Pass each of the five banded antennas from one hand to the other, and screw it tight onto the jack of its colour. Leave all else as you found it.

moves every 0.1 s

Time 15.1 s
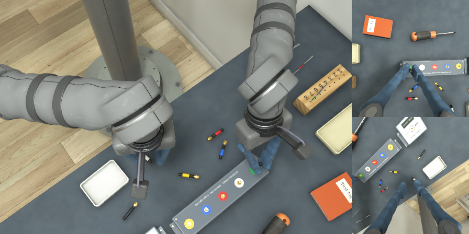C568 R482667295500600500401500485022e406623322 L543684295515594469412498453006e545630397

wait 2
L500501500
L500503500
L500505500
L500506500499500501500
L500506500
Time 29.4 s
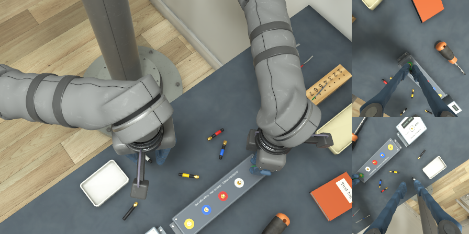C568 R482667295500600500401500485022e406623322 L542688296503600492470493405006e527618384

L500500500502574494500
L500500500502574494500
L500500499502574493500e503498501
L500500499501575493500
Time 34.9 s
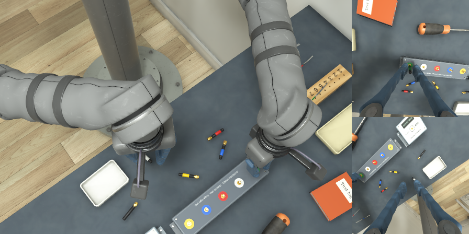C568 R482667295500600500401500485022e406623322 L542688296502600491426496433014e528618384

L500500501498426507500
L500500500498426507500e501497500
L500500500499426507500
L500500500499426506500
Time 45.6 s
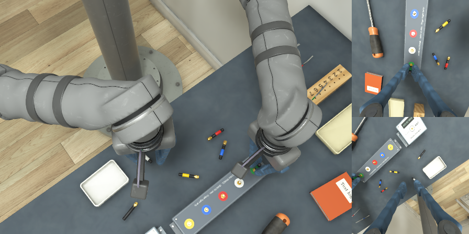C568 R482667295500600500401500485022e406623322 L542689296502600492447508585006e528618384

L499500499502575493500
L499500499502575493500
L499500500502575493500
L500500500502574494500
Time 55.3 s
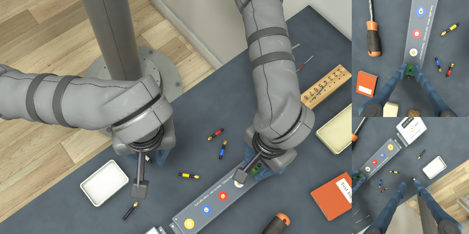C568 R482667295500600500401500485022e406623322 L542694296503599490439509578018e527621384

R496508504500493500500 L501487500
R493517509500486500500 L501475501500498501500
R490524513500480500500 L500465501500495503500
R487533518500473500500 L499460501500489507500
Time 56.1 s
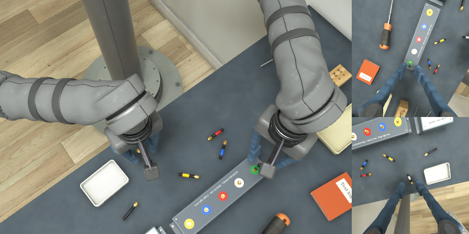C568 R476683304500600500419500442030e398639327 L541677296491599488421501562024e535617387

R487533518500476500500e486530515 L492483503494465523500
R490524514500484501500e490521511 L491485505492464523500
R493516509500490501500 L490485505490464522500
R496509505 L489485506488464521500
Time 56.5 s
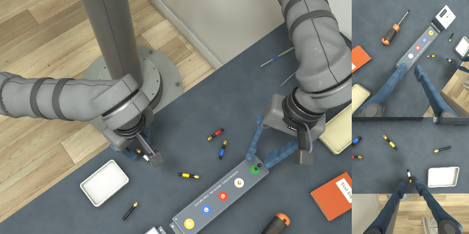C568 R472691309500600500433500426030e394647331 L539672297476593473406484529024e546625396

L490485506486464520500
L491486506486467518500
L492488505486470516500
L493490504489477512500
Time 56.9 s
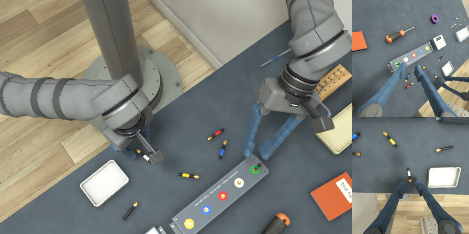C568 R472692309500600500435500424030e394648331 L536668299473583451405468497024e556637411

L495493503491483509500
Le506509515
hold
hold
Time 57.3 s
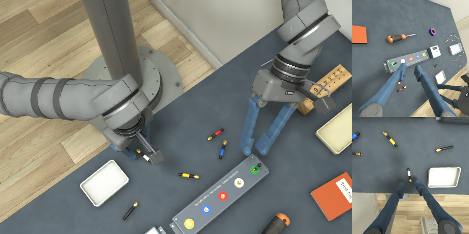C568 R472692309500600500435500424030e394648331 L535666299475577441409460486024e558641417

hold
hold
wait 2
R500511500500500500492
R500521500
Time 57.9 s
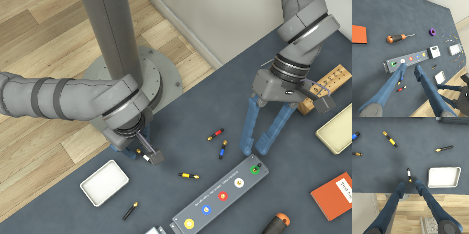C568 R472693309500600500435500424030e394648331 L535666299475577441409460486024e558641417

R500528500
R500526500
R500521500500500499490
R500515500
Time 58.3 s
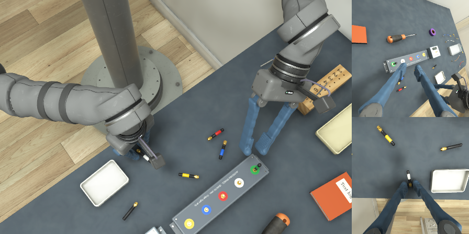C568 R472701309500600500435500424012e394652334 L535666299475577441409460486024e558641417

R500510500
R500506500
hold
R500504500500501500494
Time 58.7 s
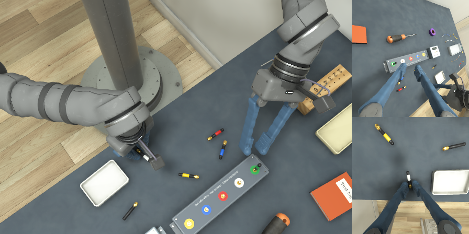C568 R472702309500600500435500424012e394653335 L535666299475577441409460486024e558641417

R500504500500501500494
hold
R501504500500500500500
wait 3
R500497500e502501501
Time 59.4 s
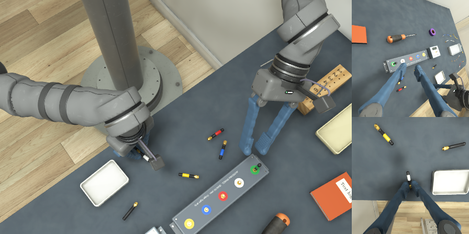C568 R472703309500600500434500425006e394653335 L535666299475577441409460486024e558641417

R501491500
R503487500499498499500
R505485499498496497500
R508484498496492494500
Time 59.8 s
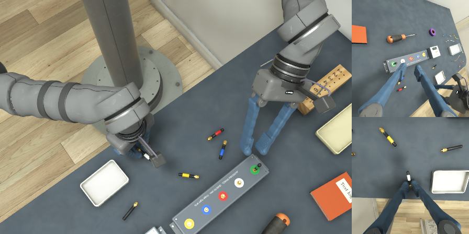C568 R473699309502600499436500423006e394653335 L535666299475577441409460486024e558641417

R512482497493488490500
R516479497491482486500
R518477496489477482500
R520476495488474478500
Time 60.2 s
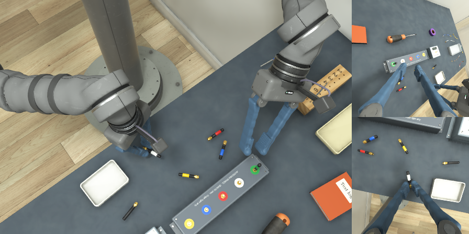C568 R477694308514599493449501414006e391655336 L535666299475577441409460486024e558641417

R522475495489472475500e479522519 L499499500
R523476495490471474500e481522520 L495497502
R524476495492471473500 L488494506
R524476495494471472500 L477488512
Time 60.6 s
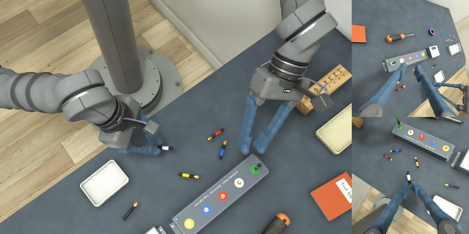C568 R485686307546589493481502402006e385661341 L533665300475577441409460486024e558641418

R524476495496471472500 L466482518
R524476496498471471500 L455476524
R524476496500471471500e509507507 L447473528
R523476496503471471500e518503503 L446474527
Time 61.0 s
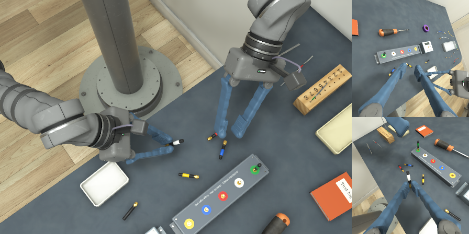C568 R491679306567574508509502400005e384665344 L522659306476576440409460486024e560640419

R522476497505471472500 L450478523
R520478498506474475500 L459487515
R518480499506477478500 L469494508
R514484499505483483500 L480501502
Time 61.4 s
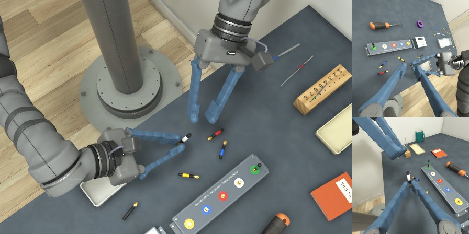C568 R498672305579550536540501409005e393663343 L507654312476577440409460486024e559639417

R510489499504488488500 L489504498
R505493499502493493500
hold
L499501499
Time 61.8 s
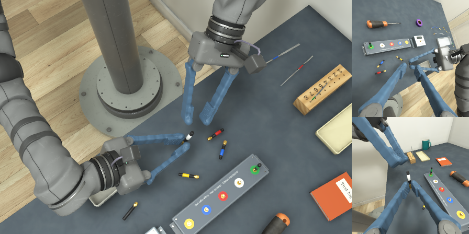C568 R500670305580542543548500412005e398660341 L505654311475577441409460486024e558640416

hold
hold
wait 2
L499504498
L498508495
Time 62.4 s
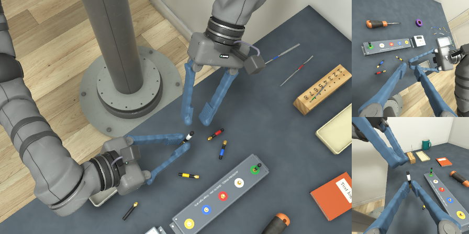C568 R500670305580542543548500412005e398660341 L505655311475577441409460486024e558640416

L496514490
L495519486
L494520485
L494519486
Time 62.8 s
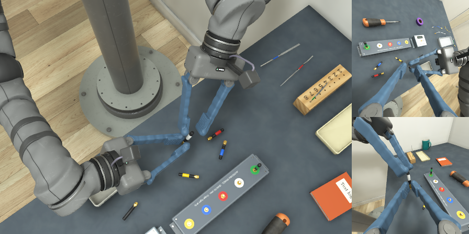C568 R500670305580542543548500412005e398660341 L503660308475577441409460486024e555642414

L496514489
L497509493
L499505496
hold
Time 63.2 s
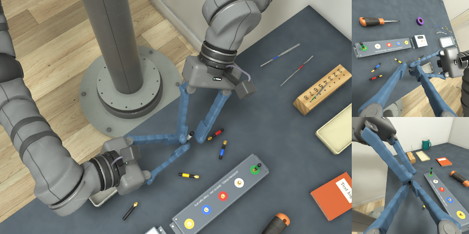C568 R500670305580542543548500412005e398660341 L502663305475577441409460486024e553644413

hold
L500500500500500500476
L500500500
hold
hold
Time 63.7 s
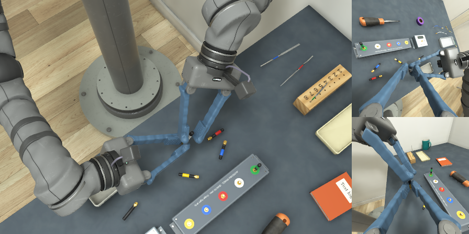C568 R500670305580542543548500412005e398660341 L502663305475577441409460486007e553644413

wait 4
R500500500500500500516
hold
hold
hold
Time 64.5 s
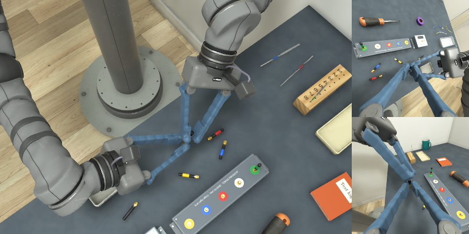C568 R500670305580542543548500412011e398660341 L502663305475577441409460486006e553644413

hold
hold
R498499499
R493498496
R487497492499501502500 L502499500500499499500
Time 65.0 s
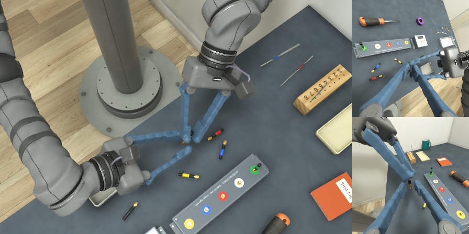C568 R499669305580542543548500412022e397660340 L502663305475577441409460486006e553644413

R480495488498503505500 L505496499
R476494485496506510500 L512495496502496497500
R473494482493509515500 L521497491504493494500
R475496480491512521500 L532503484507490490500
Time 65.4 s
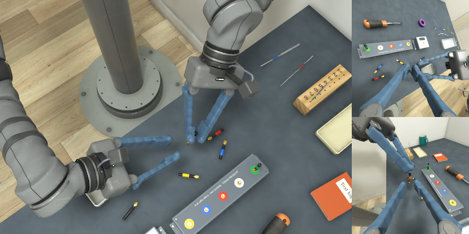C568 R493668300578550538543500410022e391658338 L505662304479578441409462483006e553642412

R479497479490516526500e483480484 L543509476509486486500
R484499479490518530500 L550517470511483484500
R486500479490519533500 L554524467513481483500
R487499479492519534500 L551531468514481483500
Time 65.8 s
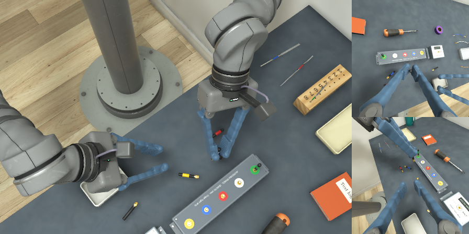C568 R487668294564574519527501404022e387651333 L519667296500586449409479465006e549635403

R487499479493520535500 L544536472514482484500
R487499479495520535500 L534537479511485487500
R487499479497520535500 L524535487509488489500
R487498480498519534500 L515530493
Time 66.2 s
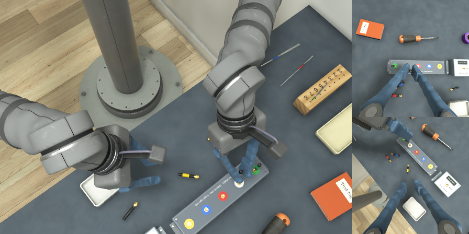C568 R483668288535594504506502400022e394637325 L531678288520591463414498448006e538629393

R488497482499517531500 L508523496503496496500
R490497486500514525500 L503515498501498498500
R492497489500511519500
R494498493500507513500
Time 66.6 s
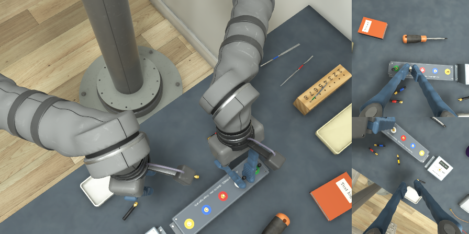C568 R480667283506600500489501401022e405624322 L533684287525591466417502445006e534630391

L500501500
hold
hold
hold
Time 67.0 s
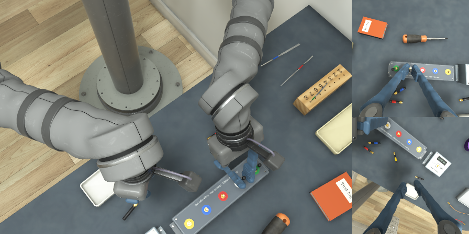C568 R479667282500600500486500401022e408621322 L533684287525591466417502445006e534630391

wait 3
L500499500498500499500
L500498500495500497500
L500499500492500496500
L500500500491500495500
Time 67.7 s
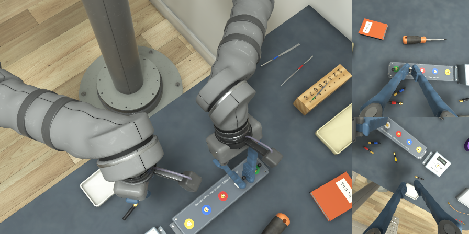C568 R479667282500600500486500401022e408621322 L533683287527589463417502445006e536632392

L500502500493500496500
L499502500
L500502500
L500502500499500500500
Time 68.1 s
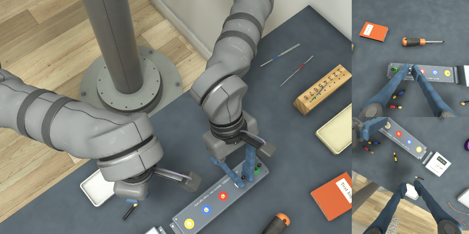C568 R479667282500600500486500401022e408621322 L533684287530585457417502445006e538634395

hold
hold
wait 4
L500501500
L500503500
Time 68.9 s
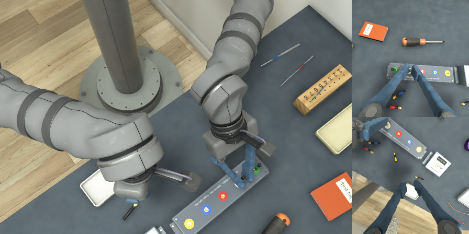C568 R479667282500600500486500401022e408621322 L533684287530585457417501445006e538634395

L500504500
L500505500
L500505500
L500504500
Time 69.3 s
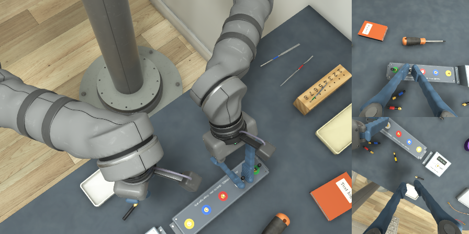C568 R479667282500600500486500401022e408621322 L533686287530585457417501445006e538635395

L500503500
hold
hold
L499501500500508500500
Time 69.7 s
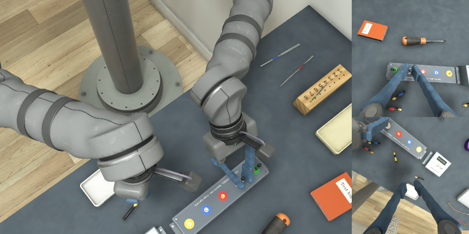C568 R479667282500600500486500401022e408621322 L533686287530585457417501445006e538635395

L499501500500517500500
L499501500499527500500
L498501500500532500500
L498501500500536500500
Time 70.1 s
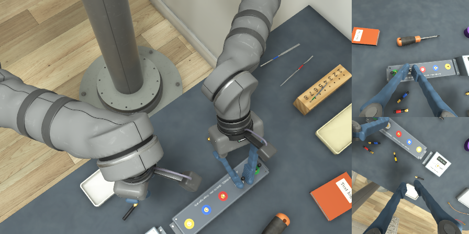C568 R479667282500600500486500401022e408621322 L533686287519585451407501464006e543636399

L498501500500537500500
L498501500500538500500
L498501500500538499500
L498501500500538499500
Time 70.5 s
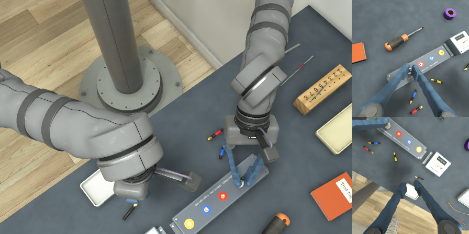C568 R479667282500600500486500401022e408621322 L533686287501585448400500498006e548636403

L498501500499538499500
L498501501499538500500
L499501501500538500500
L499501501500535500500
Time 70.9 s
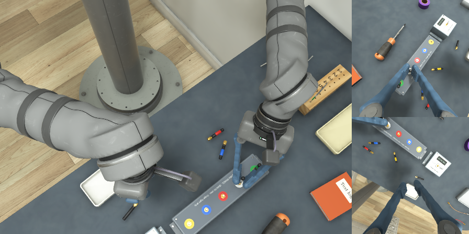C568 R479667282500600500486500401022e408621322 L532686287477585452410500543006e548634401

L499501501500530499510
L499501501499521499508
hold
hold
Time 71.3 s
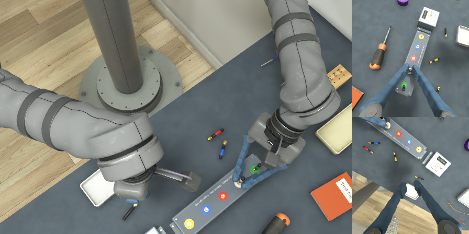C568 R479667282500600500486500401022e408621322 L531687287466585460425500566015e543630396

hold
hold
hold
hold
L501504500510490494500
